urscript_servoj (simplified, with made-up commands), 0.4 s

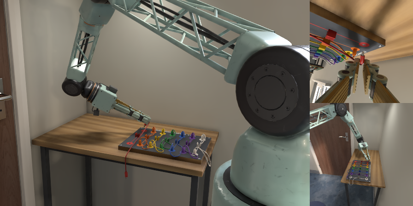R joints 33 67 78 -53 80 149, 548 -652 876, -76 -44 -48, 51 -86 0, 9. Torso joints 162. Base. Camera 85 531 1284, 32 -91 -25, -94 -34 3
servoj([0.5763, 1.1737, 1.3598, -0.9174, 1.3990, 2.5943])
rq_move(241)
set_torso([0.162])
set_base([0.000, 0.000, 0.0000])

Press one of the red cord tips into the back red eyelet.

servoj([0.5753, 1.1706, 1.3680, -0.9237, 1.3901, 2.5979])
rq_move(247)
set_base([0.000, 0.000, 0.0001])
